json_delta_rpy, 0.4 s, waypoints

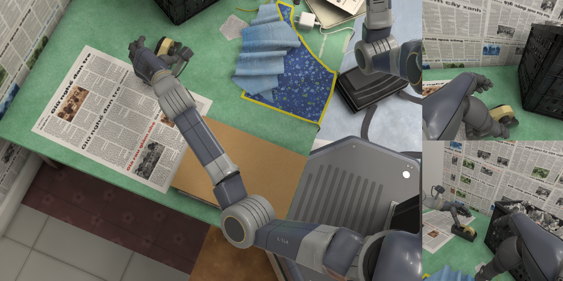R 449 -352 623, 30 41 -86, 93 5 35, 96, tips 15 -12 123, 21 106 124, 4 106 125, -13 107 122, -28 104 102. L 679 -167 474, 6 -74 -67, -99 2 -12, 90, tips 15 6 125, 21 -99 125, 4 -99 125, -12 -100 122, -28 -100 105. Camera 358 371 1561, 9 -31 -95, -93 -38 3

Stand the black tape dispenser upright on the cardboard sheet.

{"right": {"position": {"x": 0.0, "y": 0.3, "z": 0.2}, "rotation": {"roll": 0.0, "pitch": -0.1, "yaw": 0.0}}, "left": {"position": {"x": 10.7, "y": -11.5, "z": -10.2}, "rotation": {"roll": 0.5, "pitch": -0.2, "yaw": 1.5}, "thumb": {"thumb_x": 0.2, "thumb_y": 0.4, "thumb_z": -0.3}, "index": {"index_x": 0.0, "index_y": -0.5, "index_z": 0.5}, "middle": {"middle_x": 0.0, "middle_y": -0.4, "middle_z": 0.0}, "ring": {"ring_x": 0.0, "ring_y": 0.2, "ring_z": 0.0}, "little": {"little_x": 0.0, "little_y": 0.3, "little_z": -0.4}}}
